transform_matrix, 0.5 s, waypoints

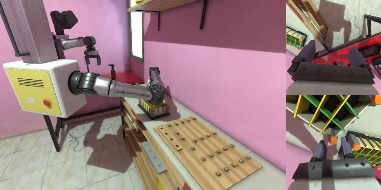R 498 -493 108, 0 0 -100, -2 100 0, 42. L 449 12 336, 0 0 -100, 0 100 0, 94. Base. Camera -544 -677 557, 88 23 -41, 25 -97 -1
right matrix: -1.000 -0.020 0.000 0.498 -0.020 1.000 0.002 -0.493 0.000 0.002 -1.000 0.108; gripper: 0.042
left matrix: -1.000 0.000 0.000 0.449 0.000 1.000 0.000 0.012 0.000 0.000 -1.000 0.336; gripper: 0.094
base: 0.000 0.000 0.000

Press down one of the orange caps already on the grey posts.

right matrix: -1.000 -0.020 0.001 0.497 -0.020 1.000 0.002 -0.493 -0.001 0.002 -1.000 0.090; gripper: 0.002
